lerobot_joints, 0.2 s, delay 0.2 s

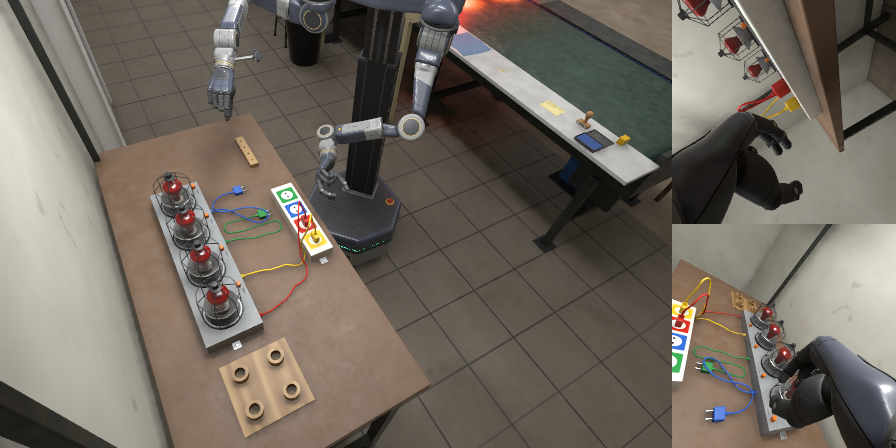R joints 88 94 -95 103 97 -27 -6, 523 -350 278, 33 10 -94, 90 28 34, 9, tips 15 30 124, 16 63 125, 6 44 74, -10 40 66, -21 39 59. L joints -3 42 -89 64 -36 -94 22, 549 48 100, 51 85 -13, -85 52 3, 42, tips 15 -18 125, 24 -75 125, 6 -75 125, -10 -40 66, -21 -39 60. Torso joints 626. Base. Camera 1477 277 1117, -61 -15 -78, -31 95 6
{"right_j1.pos": 87.6, "right_j2.pos": 93.5, "right_j3.pos": -95.2, "right_j4.pos": 102.5, "right_j5.pos": 97.2, "right_j6.pos": -27.1, "right_j7.pos": -5.8, "right_grip.pos": 9, "right_thumb_x.pos": 15.1, "right_thumb_y.pos": 29.7, "right_thumb_z.pos": 123.9, "right_index_x.pos": 15.5, "right_index_y.pos": 63.4, "right_index_z.pos": 125.2, "right_middle_x.pos": 5.8, "right_middle_y.pos": 43.7, "right_middle_z.pos": 74.5, "right_ring_x.pos": -9.7, "right_ring_y.pos": 40.2, "right_ring_z.pos": 65.9, "right_little_x.pos": -21.3, "right_little_y.pos": 39.5, "right_little_z.pos": 59.4, "left_j1.pos": -3.4, "left_j2.pos": 42.5, "left_j3.pos": -89.0, "left_j4.pos": 64.4, "left_j5.pos": -36.5, "left_j6.pos": -93.8, "left_j7.pos": 22.0, "left_grip.pos": 44, "left_thumb_x.pos": 15.1, "left_thumb_y.pos": -18.1, "left_thumb_z.pos": 124.7, "left_index_x.pos": 23.8, "left_index_y.pos": -75.1, "left_index_z.pos": 125.4, "left_middle_x.pos": 6.1, "left_middle_y.pos": -75.0, "left_middle_z.pos": 125.2, "left_ring_x.pos": -9.7, "left_ring_y.pos": -40.0, "left_ring_z.pos": 65.8, "left_little_x.pos": -21.1, "left_little_y.pos": -38.9, "left_little_z.pos": 59.6, "t1.pos": 625.7, "forward.pos": 0.0, "left.pos": 0.0, "turn_left.pos": 0.0}

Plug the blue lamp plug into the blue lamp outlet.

{"right_j1.pos": 87.6, "right_j2.pos": 93.6, "right_j3.pos": -95.3, "right_j4.pos": 102.6, "right_j5.pos": 97.1, "right_j6.pos": -27.0, "right_j7.pos": -5.6, "right_grip.pos": 9, "right_thumb_x.pos": 15.2, "right_thumb_y.pos": 29.8, "right_thumb_z.pos": 124.0, "right_index_x.pos": 14.9, "right_index_y.pos": 63.6, "right_index_z.pos": 125.3, "right_middle_x.pos": 5.7, "right_middle_y.pos": 43.5, "right_middle_z.pos": 74.4, "right_ring_x.pos": -9.7, "right_ring_y.pos": 40.2, "right_ring_z.pos": 66.0, "right_little_x.pos": -21.4, "right_little_y.pos": 39.5, "right_little_z.pos": 59.5, "left_j1.pos": -3.3, "left_j2.pos": 42.5, "left_j3.pos": -89.1, "left_j4.pos": 64.4, "left_j5.pos": -36.5, "left_j6.pos": -93.7, "left_j7.pos": 22.0, "left_grip.pos": 44, "left_thumb_x.pos": 14.7, "left_thumb_y.pos": -17.7, "left_thumb_z.pos": 124.7, "left_index_x.pos": 23.6, "left_index_y.pos": -74.9, "left_index_z.pos": 125.0, "left_middle_x.pos": 6.0, "left_middle_y.pos": -74.7, "left_middle_z.pos": 125.3, "left_ring_x.pos": -9.8, "left_ring_y.pos": -40.1, "left_ring_z.pos": 65.6, "left_little_x.pos": -20.9, "left_little_y.pos": -38.9, "left_little_z.pos": 59.6, "t1.pos": 625.7, "forward.pos": 3.8, "left.pos": -68.7, "turn_left.pos": 6.8}
